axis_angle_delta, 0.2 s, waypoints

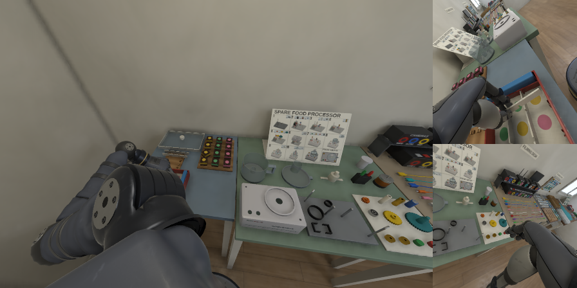R 541 -154 352, 0 0 -100, 100 0 0, 96, tips 15 -12 123, 21 106 124, 4 106 125, -13 107 122, -28 104 102. L 143 542 73, 7 -4 -100, -84 54 -8, 0, tips 15 -41 124, 23 -53 126, 6 -54 125, -10 -43 56, -22 -42 51. Base. Head 54 41. Camera 99 68 660, 44 61 -66, 81 -59 0

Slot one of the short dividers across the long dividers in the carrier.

right position: 0.0 0.0 0.0; thumb: 0.0 0.0 0.0
left position: 0.0 0.0 0.0; rotation: 0.31 0.55 -0.78 0.2; thumb: 0.2 -1.6 -0.7; index: -0.2 0.8 -0.3; middle: -0.1 0.8 -0.4; ring: 0.0 0.0 0.0; little: 0.0 0.0 0.0
base: 0.0 0.0 0.0
head: -0.1 0.0
